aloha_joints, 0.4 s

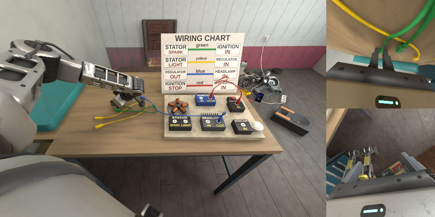R joints 157 82 -121 122 -63 115 -136, 280 -350 324, 0 0 -100, 0 -100 0, 110. L joints 83 55 -119 88 52 -90 -39, 421 489 15, -7 73 -68, -100 -9 0, 12. Torso joints 399. Base. Head 29 46. Camera 110 38 474, 61 33 -72, 48 -88 0
[1.451, 0.967, -2.074, 1.544, 0.916, -1.578, -0.680, 0.11, 2.743, 1.434, -2.114, 2.131, -1.094, 2.009, -2.376, 1.00, 0.399, 0.000, 0.000, 0.000, 0.501, 0.799]

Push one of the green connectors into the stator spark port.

[1.549, 1.075, -2.073, 1.580, 0.852, -1.533, -0.875, 0.00, 2.743, 1.433, -2.114, 2.131, -1.093, 2.009, -2.376, 1.00, 0.399, 0.000, 0.000, 0.000, 0.501, 0.799]
